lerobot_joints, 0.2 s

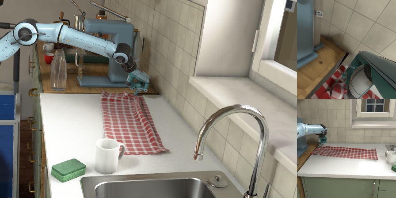R joints -76 31 8 63 30 49 -35, 352 847 23, -17 -3 -99, -18 98 0, 0, tips 25 52 96, 20 57 148, 7 52 88, -12 48 79, -26 46 71. Camera 2249 284 711, -89 30 -34, 28 95 11
{"j1.pos": -76.1, "j2.pos": 31.1, "j3.pos": 8.0, "j4.pos": 62.9, "j5.pos": 29.6, "j6.pos": 49.1, "j7.pos": -34.7, "grip.pos": 0, "thumb_x.pos": 25.2, "thumb_y.pos": 52.2, "thumb_z.pos": 95.6, "index_x.pos": 20.4, "index_y.pos": 56.9, "index_z.pos": 148.2, "middle_x.pos": 7.0, "middle_y.pos": 52.0, "middle_z.pos": 88.3, "ring_x.pos": -11.6, "ring_y.pos": 47.6, "ring_z.pos": 79.0, "little_x.pos": -26.3, "little_y.pos": 45.7, "little_z.pos": 71.2}

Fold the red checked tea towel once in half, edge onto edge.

{"j1.pos": -75.7, "j2.pos": 30.6, "j3.pos": 8.4, "j4.pos": 63.7, "j5.pos": 29.9, "j6.pos": 48.8, "j7.pos": -35.4, "grip.pos": 0, "thumb_x.pos": 24.5, "thumb_y.pos": 52.8, "thumb_z.pos": 95.9, "index_x.pos": 20.3, "index_y.pos": 56.9, "index_z.pos": 148.5, "middle_x.pos": 7.0, "middle_y.pos": 52.0, "middle_z.pos": 88.2, "ring_x.pos": -11.7, "ring_y.pos": 47.6, "ring_z.pos": 78.9, "little_x.pos": -26.3, "little_y.pos": 45.7, "little_z.pos": 71.1}
